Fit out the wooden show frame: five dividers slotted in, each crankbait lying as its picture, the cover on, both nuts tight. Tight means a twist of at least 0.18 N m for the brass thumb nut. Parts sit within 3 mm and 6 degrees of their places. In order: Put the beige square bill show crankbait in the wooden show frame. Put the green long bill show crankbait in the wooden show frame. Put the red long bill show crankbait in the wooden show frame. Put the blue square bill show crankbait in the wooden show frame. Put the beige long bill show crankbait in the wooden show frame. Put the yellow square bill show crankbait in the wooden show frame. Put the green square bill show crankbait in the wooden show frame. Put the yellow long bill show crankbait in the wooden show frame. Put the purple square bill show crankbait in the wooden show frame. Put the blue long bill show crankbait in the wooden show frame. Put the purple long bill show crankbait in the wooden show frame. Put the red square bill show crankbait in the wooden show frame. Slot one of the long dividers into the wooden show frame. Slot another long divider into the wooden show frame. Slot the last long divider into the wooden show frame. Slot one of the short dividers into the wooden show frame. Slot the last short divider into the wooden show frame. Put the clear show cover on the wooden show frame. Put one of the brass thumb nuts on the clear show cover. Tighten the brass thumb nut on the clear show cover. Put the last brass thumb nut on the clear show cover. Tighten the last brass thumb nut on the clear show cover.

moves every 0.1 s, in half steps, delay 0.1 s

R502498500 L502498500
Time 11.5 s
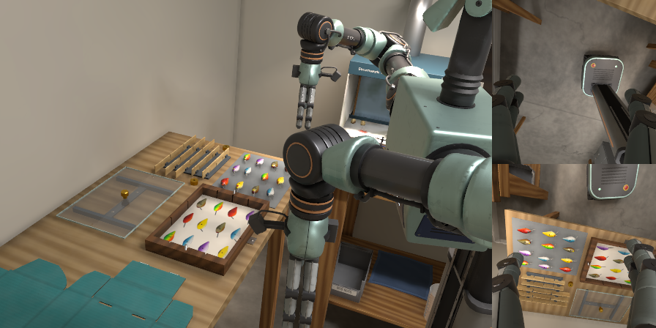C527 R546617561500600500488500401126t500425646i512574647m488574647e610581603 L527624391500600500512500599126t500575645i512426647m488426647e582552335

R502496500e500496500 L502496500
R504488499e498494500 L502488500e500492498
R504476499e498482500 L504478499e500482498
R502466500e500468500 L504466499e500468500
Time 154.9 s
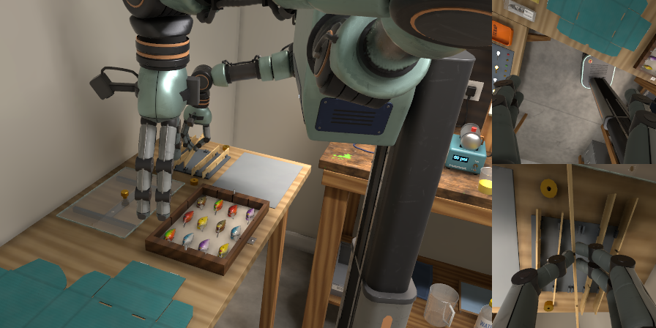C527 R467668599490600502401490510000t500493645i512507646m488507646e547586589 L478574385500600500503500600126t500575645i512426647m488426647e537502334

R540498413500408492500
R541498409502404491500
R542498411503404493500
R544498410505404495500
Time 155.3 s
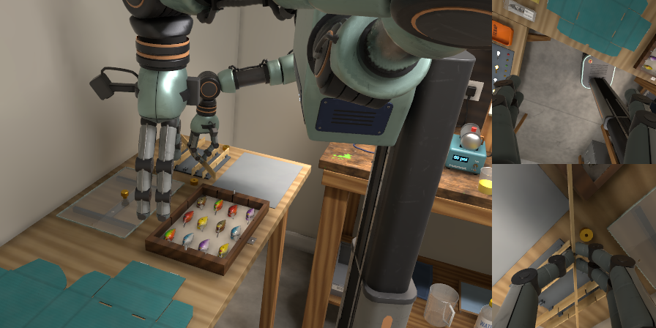C527 R475668581495600500416496445000t500493645i512507646m488507646e554587588 L478574385500600500503500600126t500575645i512426647m488426647e537502334

R543500408507402496500
R542500411507404496500
R543498408507404496500
R542498411506404499500
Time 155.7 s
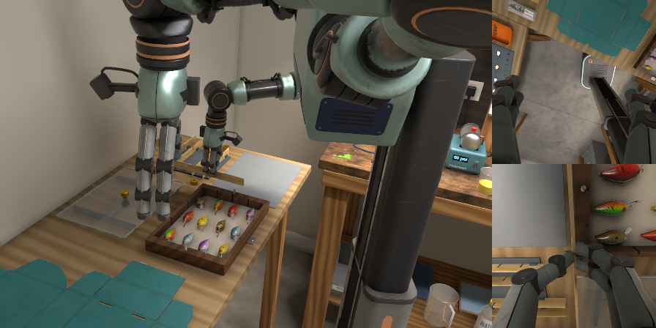C527 R485668562498600503475502403000t500493645i512507646m488507646e562595579 L478574385500600500503500600126t500575645i512426647m488426647e537502334

R542498411506404501500
R542500413507406503500
R541498417505410505500
R540498422505414505500
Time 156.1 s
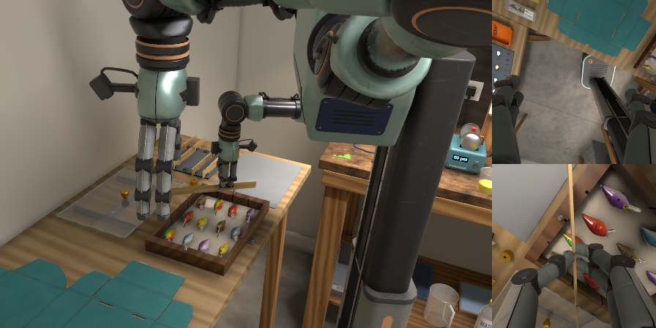C527 R494668543493600505543507410000t500493645i512507646m488507646e574605557 L478574385500600500503500600126t500575645i512426647m488426647e537502334

R537500426505420505500
R532500433505426505500
R528500443503436503500
R520510461502454502500
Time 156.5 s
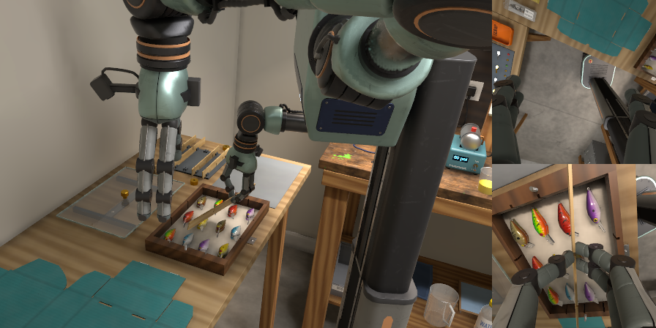C527 R501667528487599503584513447000t500493645i512507646m488507646e587606528 L478574385500600500503500600126t500575645i512426647m488426647e537502334

R510526479500474502500
R505528493500488502500
hold
hold
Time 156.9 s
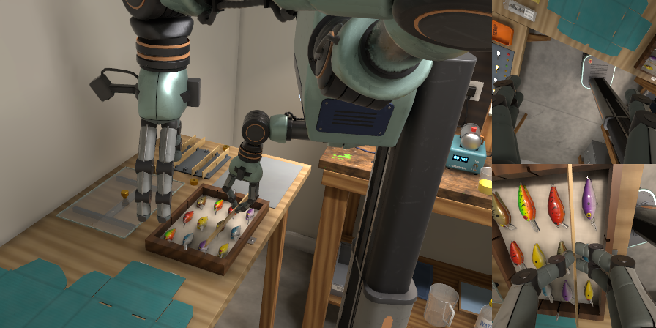C527 R504672523486599502592514463000t500493645i512507646m488507646e590603517 L478574385500600500503500600126t500575645i512426647m488426647e537502334

hold
hold
Rt500523487i500481490
hold
R501500504
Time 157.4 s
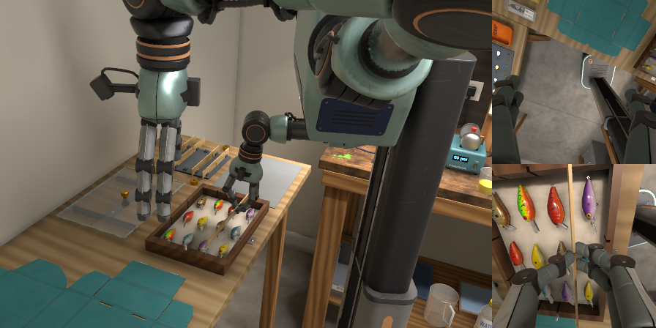C527 R503672523486599502592514463000t500493645i512507646m488507646e590603517 L478574385500600500503500600126t500575645i512426647m488426647e537502334

hold
hold
hold
R500500502
